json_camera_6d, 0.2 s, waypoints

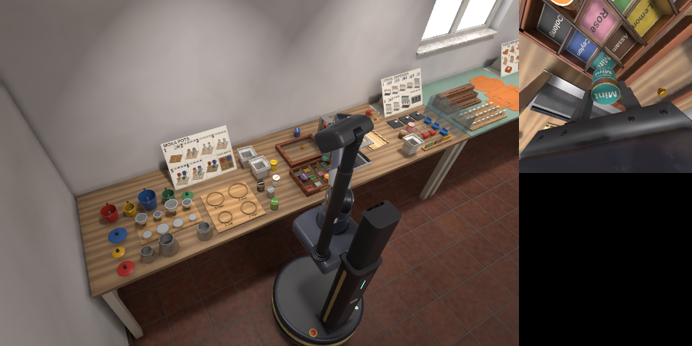R 432 -135 2055, 1 55 84, -99 -9 7, 49. Base. Camera 1510, 1 -70 -72
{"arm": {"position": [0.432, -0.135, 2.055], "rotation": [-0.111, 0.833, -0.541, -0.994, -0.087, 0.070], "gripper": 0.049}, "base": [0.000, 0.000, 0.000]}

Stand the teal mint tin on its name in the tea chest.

{"arm": {"position": [0.431, -0.117, 2.071], "rotation": [-0.111, 0.835, -0.539, -0.994, -0.088, 0.070], "gripper": 0.039}, "base": [0.000, 0.000, 0.000]}
